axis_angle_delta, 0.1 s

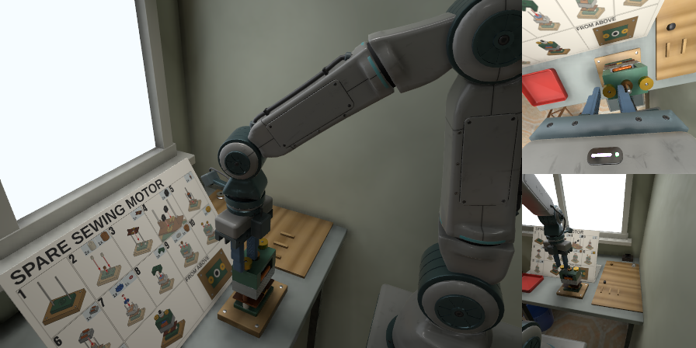R 414 63 160, 0 0 -100, -16 -99 0, 31. Base. Camera 173 511 626, 37 -79 -48, -90 -43 1

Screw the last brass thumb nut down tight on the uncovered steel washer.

position: 0.0 0.0 0.0; rotation: 0.00 0.00 1.00 27.5
